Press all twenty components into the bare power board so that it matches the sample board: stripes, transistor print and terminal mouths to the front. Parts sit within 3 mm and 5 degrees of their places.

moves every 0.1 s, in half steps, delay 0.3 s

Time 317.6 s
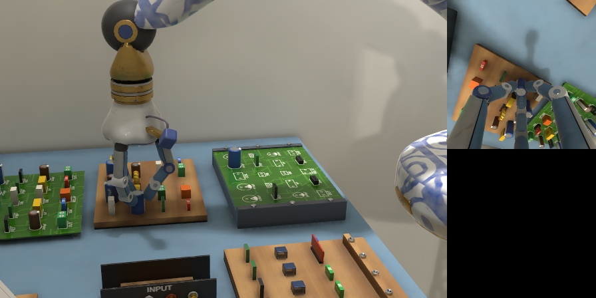C522 R468603455500600500401500485016t500484646i513508646m485508646e541504458

hold
R503476501
R510452501
R533438502
R564440504
R594458505500498500500
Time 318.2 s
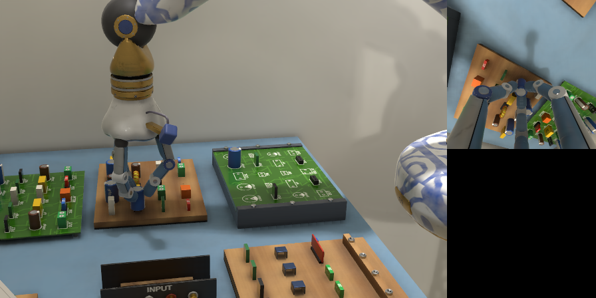C522 R468599455500600500401500485016t500484646i513507646m486508645e542503458

R613482506
R620498507501498497500
R620506507501498497500
R607520507
R585532506501498497500
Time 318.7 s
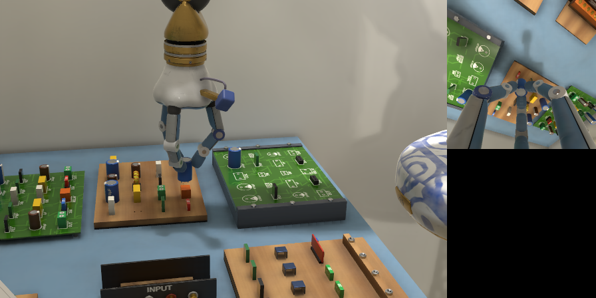C522 R490589456499600500401499484016t500484646i513507646m486508645e557485459

R549528502
R523516501
R507508501
R503504501
R500502500
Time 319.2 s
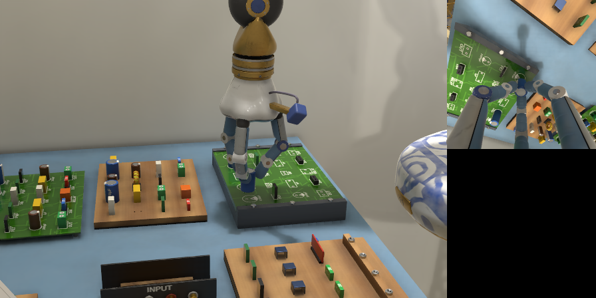C522 R511595457499600500402499482016t500484646i513507646m486508645e570475461

hold
hold
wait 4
R500500500499504498500i479488486m521486486
R498500501501510497500
R498502501501510497500
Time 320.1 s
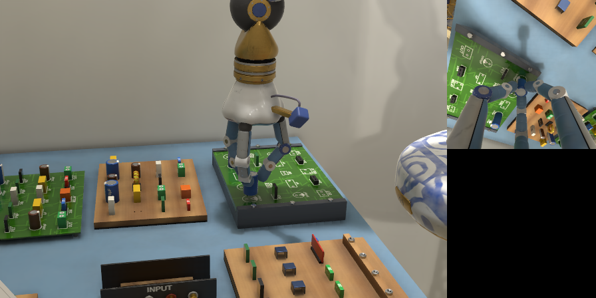C522 R511596457500600500402500482016t500484646i513507646m486508645e570476461

R500504500
R500508500
R500510500
R500510500
R500512500
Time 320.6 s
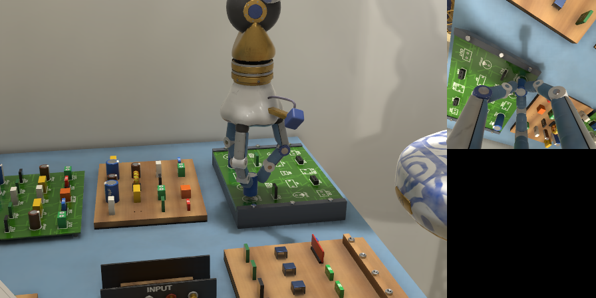C522 R511596458502600500401502488016t500484646i513507646m486508645e569476460

hold
hold
hold
hold
Ri479489487
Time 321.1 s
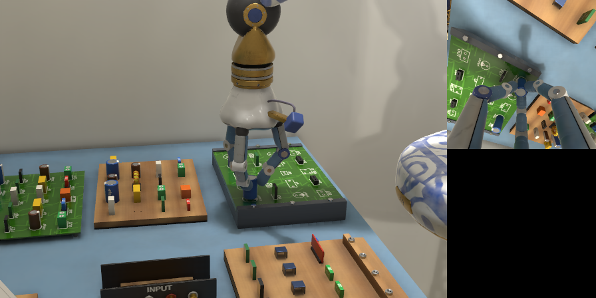C522 R511597457501600500401501487015t500484646i513507645m486508645e568477460

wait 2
R501510502
R501512502
R500514500
R500514500
hold
R501512502
hold
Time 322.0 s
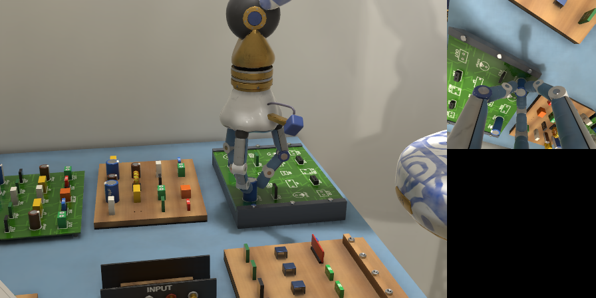C522 R511598457502600500401502487015t500484646i513507645m486508645e567477460

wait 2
R501508502t500509496i489495495m511492494
R501506502t500501500i499500500m501500500
R501502502t500499500i501500500m499500500
R501498502t500499500i501500500m499500500
R501484502t500498500i501501500m498500500
R500468500t500501499i498499499m501499499
R490466499500496500500t500502499
R474476498500488500500t500501500i499500500m501499500
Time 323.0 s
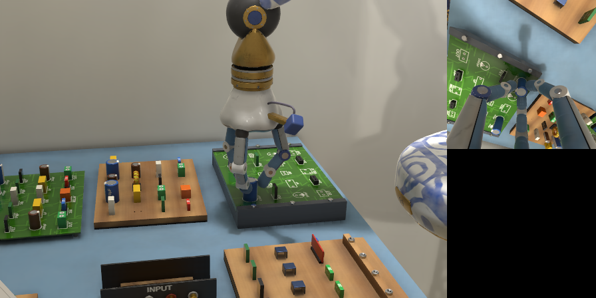C522 R511598458502600500401502488020t500482646i516508646m484510646e568477460

R443490495500472500500i501501501m500500501
R415498494498460501500t500499501i502501501m499501501
R399502494499452503500t500499501m499501501
R394506494499450503500
R407520492499454503500t500499500i501501500
